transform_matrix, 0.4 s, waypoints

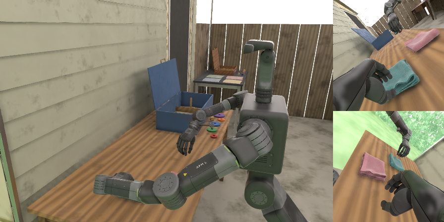R 365 -212 882, 5 13 -99, 33 93 14, 29, tips 15 25 124, 21 69 125, 4 69 125, -13 69 122, -28 71 109. L 538 170 838, 0 -40 -92, 0 92 -40, 26, tips 15 -27 124, 21 -68 126, 4 -68 125, -13 -68 121, -27 -70 109. Base. Camera 15 1083 1572, 33 -89 -31, -94 -35 1
right matrix: -0.942 0.331 0.046 0.365 0.334 0.933 0.131 -0.212 0.000 0.139 -0.990 0.882; gripper: 0.029; thumb: 0.015 0.025 0.124; index: 0.021 0.069 0.125; middle: 0.004 0.069 0.125; ring: -0.013 0.069 0.122; little: -0.028 0.071 0.109
left matrix: -1.000 -0.004 0.001 0.538 -0.004 0.917 -0.399 0.170 0.000 -0.399 -0.917 0.838; gripper: 0.026; thumb: 0.015 -0.027 0.124; index: 0.021 -0.068 0.126; middle: 0.004 -0.068 0.125; ring: -0.013 -0.068 0.121; little: -0.027 -0.070 0.109
base: 0.000 0.000 0.000

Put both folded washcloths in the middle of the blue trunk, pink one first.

right index: 0.021 0.068 0.125; middle: 0.004 0.068 0.125; ring: -0.013 0.068 0.122; little: -0.028 0.072 0.109
left matrix: -1.000 -0.003 0.002 0.538 -0.003 0.927 -0.374 0.173 -0.001 -0.374 -0.927 0.851; gripper: 0.028; thumb: 0.015 -0.025 0.124; index: 0.021 -0.068 0.125; middle: 0.004 -0.069 0.125; ring: -0.013 -0.069 0.121; little: -0.027 -0.071 0.109
